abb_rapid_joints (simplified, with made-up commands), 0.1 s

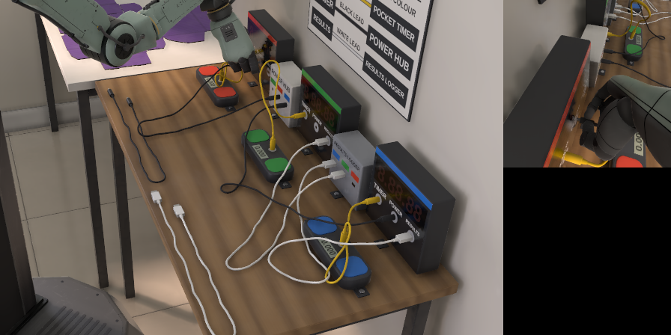R joints -80 36 68 -26 -95 136, 296 654 839, 8 56 -83, 63 -67 -39, 0, tips 19 44 130, 25 66 133, 8 55 75, -14 52 67. Torso joints 620. Base. Camera 1005 -902 1702, -34 75 -57, 90 43 4
MoveAbsJ [-80.1,35.7,67.8,-25.7,-95.3,135.6], v10, fine, tool0;
g_MoveTo 0.0;
Set_thumb [19.4,44.0,129.6];
Set_index [24.9,66.1,132.8];
Set_middle [8.5,54.7,75.0];
Set_ring [-14.0,51.7,67.2];
Set_torso [620.0];
Set_base [0.0,0.0,0.0];

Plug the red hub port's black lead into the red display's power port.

MoveAbsJ [-80.0,36.0,67.1,-25.6,-94.9,135.7], v30, fine, tool0;
g_MoveTo 0.4;
Set_thumb [27.4,74.0,108.5];
Set_index [31.9,36.1,108.8];
Set_middle [8.5,54.7,74.3];
Set_ring [-14.1,51.5,67.4];
